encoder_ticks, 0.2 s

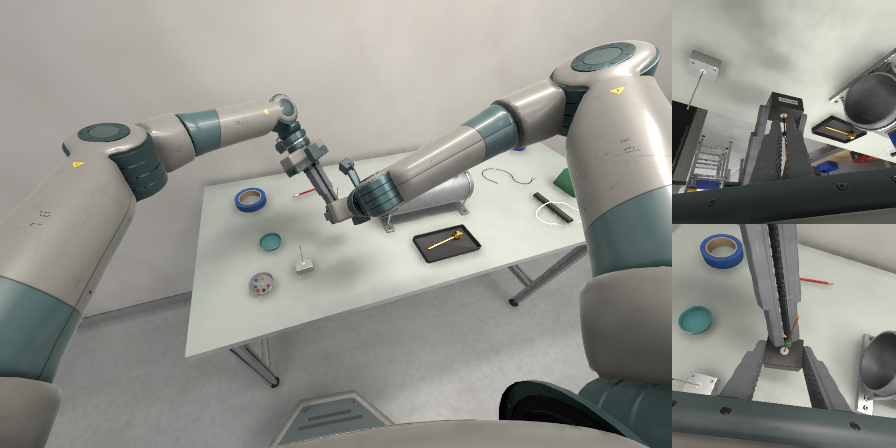R joints 105 31 -125 128 37 -59 -81, 617 -92 949, 61 21 -76, 33 -94 0, 49. L joints 90 8 -99 59 -47 81 93, 631 -80 983, -44 -44 -78, 74 -67 -4, 7. Torso joints 719. Camera 135 -13 1442, 66 -10 -74, -15 -99 0
3243,2406,628,3502,2467,1377,1126,49,3074,2143,924,2717,1516,2967,3108,7,719

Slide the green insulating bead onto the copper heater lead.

3243,2406,629,3503,2466,1376,1127,41,3065,2144,920,2718,1511,2958,3104,7,719
